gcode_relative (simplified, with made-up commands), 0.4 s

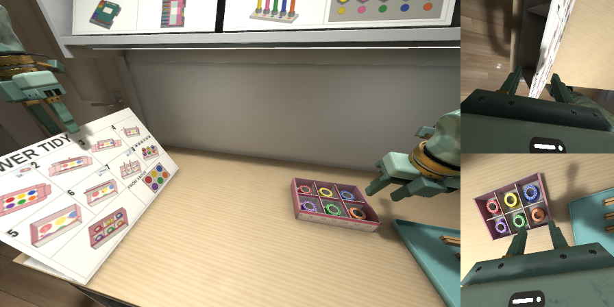R 560 -299 944, 29 0 -96, -8 -100 -3, 44. L 487 501 1075, 1 -15 -99, -2 -99 15, 59. Base. Camera 225 18 1236, 82 17 -55, 21 -98 0

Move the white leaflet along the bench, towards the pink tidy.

T1 G91 G1 X-39.3 Y-76.5 Z11.2 A-0.8 B6.4 C5.7 S43.9
T2 G91 G1 X0.3 Y-1.4 Z-15.6 A-13.1 B0.0 C-0.5 S59.0
